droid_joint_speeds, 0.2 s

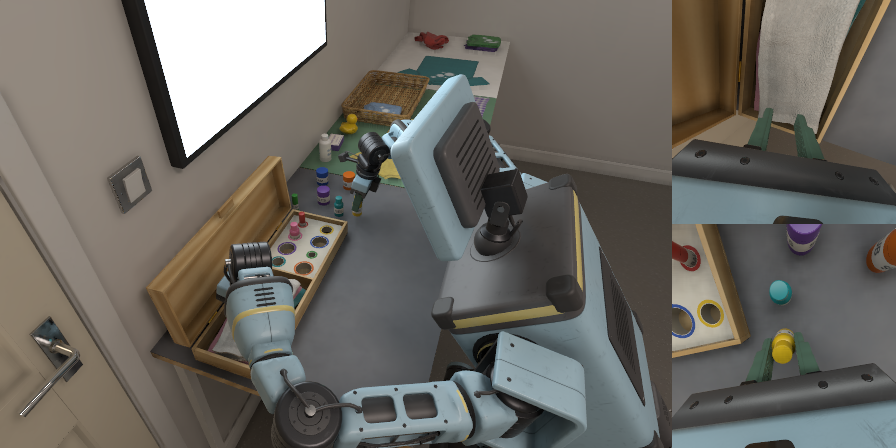R joints 141 63 -98 108 -90 84 -135, 545 -338 66, 21 1 -98, 1 -100 -1, 28. L joints 136 37 -86 89 87 -91 -38, 625 208 116, 25 0 -97, -97 -1 -25, 31. Torso joints 261. Base. Camera 205 697 899, 28 -71 -64, -93 -36 -2

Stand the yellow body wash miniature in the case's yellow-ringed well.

[0.11, -0.24, 0.14, -0.20, 0.14, 0.20, 0.04, 0.77, 0.00, 0.00, 0.00, 0.00, 0.00, 0.00, 0.00, 0.72, 0.000, 0.000, 0.000, 0.00]
